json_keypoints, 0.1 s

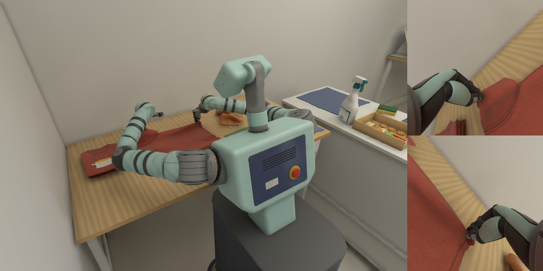R 701 -69 824, 10 1 -100, 99 9 10, 0, tips 13 32 105, 18 42 105, 3 38 105. L 712 244 874, 13 2 -99, -99 -9 -14, 0, tips 11 -37 104, 18 -36 103, 3 -40 106. Base. Camera -401 466 1523, 74 -39 -55, -48 -87 -4
{"right": {"points": [689.0, -69.8, 943.4, 690.9, -69.9, 823.0, 710.7, -68.1, 825.0], "thumb": [13.4, 32.1, 105.0], "index": [18.3, 41.8, 105.4], "middle": [3.1, 38.4, 104.9]}, "left": {"points": [695.7, 241.9, 993.1, 702.0, 242.9, 872.9, 721.7, 244.7, 875.6], "thumb": [11.4, -37.4, 103.9], "index": [17.6, -36.0, 103.1], "middle": [3.3, -40.0, 105.9]}, "base": [0.0, 0.0, 0.000]}

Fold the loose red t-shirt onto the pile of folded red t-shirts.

{"right": {"points": [677.7, -71.3, 948.7, 683.2, -70.8, 828.4, 702.9, -69.0, 830.9], "thumb": [18.1, 67.7, 84.6], "index": [14.4, 17.8, 91.7], "middle": [5.0, 27.5, 98.0]}, "left": {"points": [670.7, 240.1, 1004.8, 679.5, 241.4, 884.7, 699.1, 243.3, 887.9], "thumb": [17.4, -69.0, 84.0], "index": [14.9, -18.8, 92.2], "middle": [4.4, -26.5, 97.5]}, "base": [-0.1, 0.0, 0.000]}
